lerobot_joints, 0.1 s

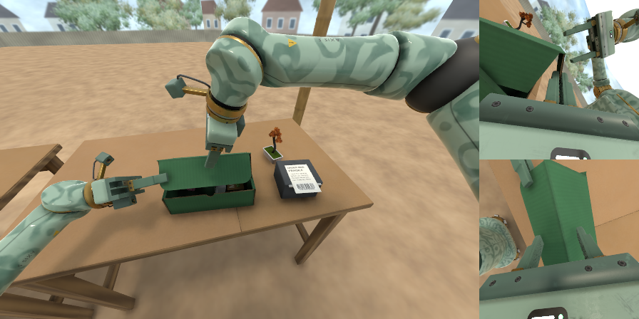R joints 129 25 -92 105 -109 86 -29, 551 -11 934, 26 29 -92, 96 -11 24, 60. L joints 50 45 -34 101 -56 65 -51, 539 109 879, 4 -100 9, -69 4 72, 3. Torso joints 138. Base. Head -12 42. Camera 248 -17 1173, 73 -16 -67, -21 -98 0
{"right_j1.pos": 129.0, "right_j2.pos": 25.4, "right_j3.pos": -92.0, "right_j4.pos": 105.4, "right_j5.pos": -109.0, "right_j6.pos": 85.7, "right_j7.pos": -29.1, "right_grip.pos": 55, "left_j1.pos": 49.7, "left_j2.pos": 44.8, "left_j3.pos": -34.1, "left_j4.pos": 101.3, "left_j5.pos": -55.9, "left_j6.pos": 64.6, "left_j7.pos": -51.1, "left_grip.pos": 3, "t1.pos": 137.6, "forward.pos": 0.0, "left.pos": 0.0, "turn_left.pos": 0.0, "pan.pos": -12.1, "tilt.pos": 42.0}

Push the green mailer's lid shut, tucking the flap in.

{"right_j1.pos": 128.2, "right_j2.pos": 23.7, "right_j3.pos": -92.2, "right_j4.pos": 102.8, "right_j5.pos": -107.8, "right_j6.pos": 84.9, "right_j7.pos": -34.9, "right_grip.pos": 55, "left_j1.pos": 50.2, "left_j2.pos": 44.7, "left_j3.pos": -34.2, "left_j4.pos": 100.7, "left_j5.pos": -56.5, "left_j6.pos": 65.6, "left_j7.pos": -53.0, "left_grip.pos": 3, "t1.pos": 137.7, "forward.pos": 0.1, "left.pos": 0.1, "turn_left.pos": 0.0, "pan.pos": -12.0, "tilt.pos": 42.0}
